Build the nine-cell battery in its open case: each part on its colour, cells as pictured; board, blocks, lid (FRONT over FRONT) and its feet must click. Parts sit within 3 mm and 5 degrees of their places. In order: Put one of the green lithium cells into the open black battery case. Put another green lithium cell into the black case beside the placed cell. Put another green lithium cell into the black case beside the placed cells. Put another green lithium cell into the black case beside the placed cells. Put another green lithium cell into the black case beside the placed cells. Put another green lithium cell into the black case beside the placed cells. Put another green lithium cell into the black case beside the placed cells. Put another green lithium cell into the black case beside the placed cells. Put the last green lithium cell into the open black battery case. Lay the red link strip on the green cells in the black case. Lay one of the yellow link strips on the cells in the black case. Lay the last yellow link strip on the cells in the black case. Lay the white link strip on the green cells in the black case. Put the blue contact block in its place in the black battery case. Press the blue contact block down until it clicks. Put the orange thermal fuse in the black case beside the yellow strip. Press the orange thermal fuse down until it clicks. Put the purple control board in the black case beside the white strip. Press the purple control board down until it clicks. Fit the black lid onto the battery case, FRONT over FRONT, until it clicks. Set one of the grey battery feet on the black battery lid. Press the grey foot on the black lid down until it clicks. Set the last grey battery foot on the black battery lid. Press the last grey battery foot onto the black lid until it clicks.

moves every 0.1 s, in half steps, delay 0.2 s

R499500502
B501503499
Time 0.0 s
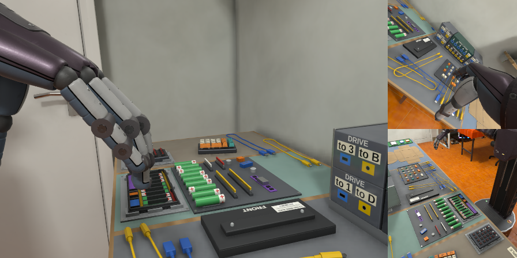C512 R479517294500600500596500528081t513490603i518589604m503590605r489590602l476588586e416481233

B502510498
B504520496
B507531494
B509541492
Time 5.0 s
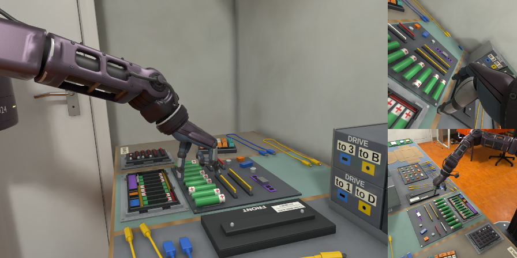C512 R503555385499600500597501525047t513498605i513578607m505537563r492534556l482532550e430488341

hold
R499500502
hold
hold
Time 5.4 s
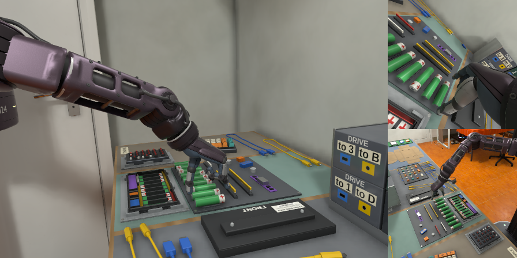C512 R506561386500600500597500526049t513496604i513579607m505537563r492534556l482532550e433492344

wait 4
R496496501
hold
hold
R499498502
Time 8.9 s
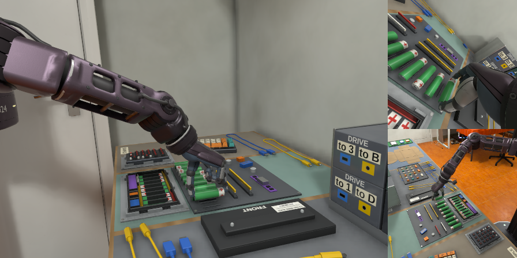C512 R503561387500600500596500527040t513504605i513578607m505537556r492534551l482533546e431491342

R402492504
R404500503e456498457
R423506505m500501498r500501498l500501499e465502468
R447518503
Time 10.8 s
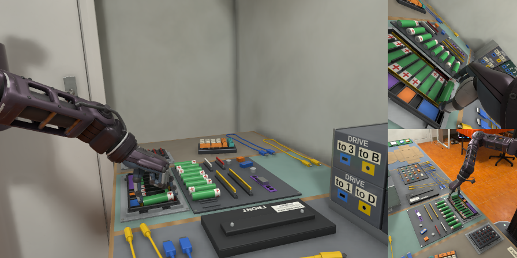C512 R478565387507600502596493526041t513504605i513578607m505538553r492535547l482535543e418495329

R500508500496500516500
hold
R500504502498500507500
hold
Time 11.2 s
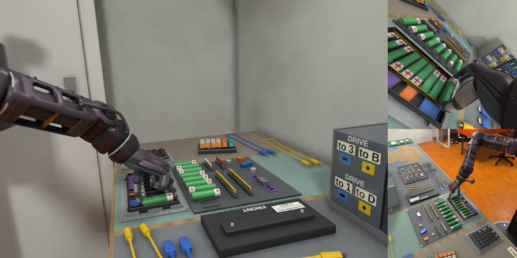C512 R478566387501600500596499527040t512505605i513578607m505538553r492535547l482535543e419495329

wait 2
Rt500505500i501495501
R500502500t499500500i500499500
Rt500499500i500501500
R502496501i500501500
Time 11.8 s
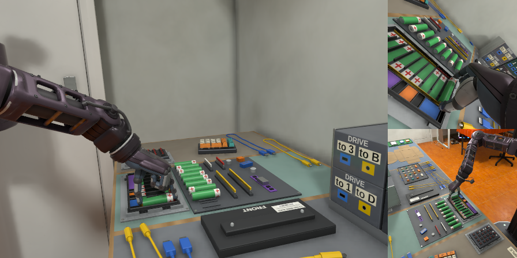C512 R477566387500600500596500527041t513505605i513579607m505538553r492535547l482535543e420494330

R507480504
R520464507
R551462516i500499500e527474526
R582476525500502500500t500496500i500498500m500499502r500500501l500500501e549480549
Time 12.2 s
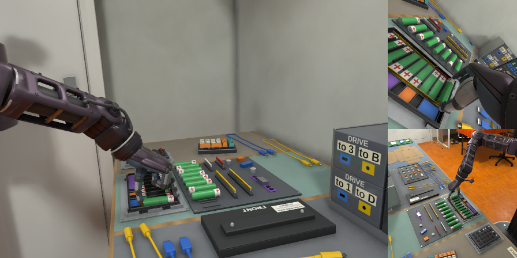C512 R478564387499600500596501527043t513503605i512580606m505538553r492535547l482535543e420494330

R605488532t500494500i500500499m500499505r500499505l501498502e562486567
R607498531i500502499m500498506r500499504l500499504e562498573
R584506524t500497500i500503499m500499506l500499503e546502561
R556516517i500503500m500500505r500500502
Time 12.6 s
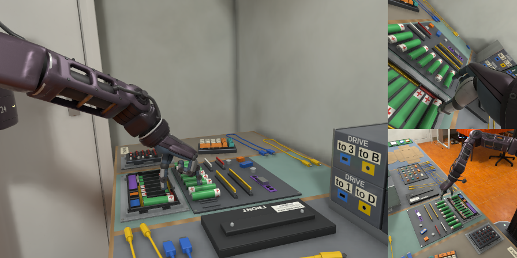C512 R494560391499600500596501526046t513499605i513578606m505537556r492535550l482534544e428490338

R525516508i500502500l500500501
R509508504t500499500l500500501
Rr500500502l500500501
R498498500500500498500l500500501
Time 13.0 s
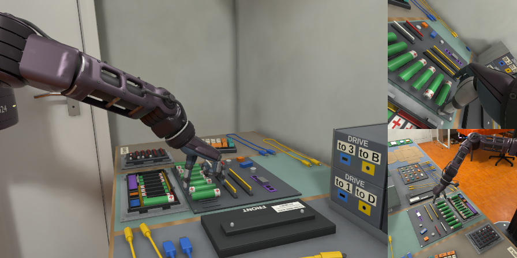C512 R504563394499600500596501526049t513497605i512582606m505536562r492534552l482533547e435491348

Rr500499503l501500503
hold
Rl500500501
hold
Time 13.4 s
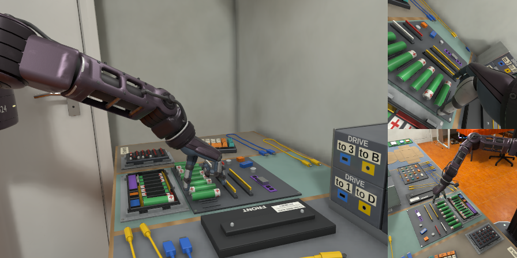C512 R504563394500600500596500526050t513496605i512582606m505536562r492534555l482533549e435491348

hold
R498508500t500503500i500497500
R498516500
R498522500i500497499
R498520500501502498500t500502499i500497499
Rt500502500i500496500
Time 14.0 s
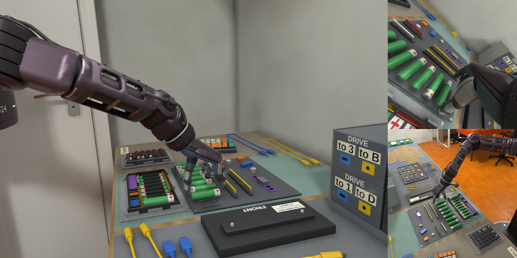C512 R504564394499600500596501526047t513499605i513579606m505536562r492533556l482533550e435492348

Rt500503499i500494500
R499498502t500504500i500494500
Rt500503500i500496500
Rt500509501i500493500m500500498r500501498l501500499
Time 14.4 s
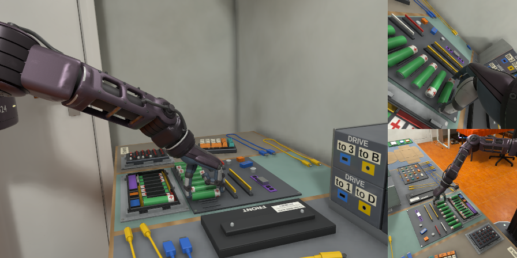C512 R504567394500600500597499525043t513500605i513576605m505536562r492533556l482533550e435494348

Rt501515501i501487500m500500497r500500497l501500498
hold
R497496503t500515500i501485500m500500497r500500498l500500498
R496482501m500500497r500500498l500500498
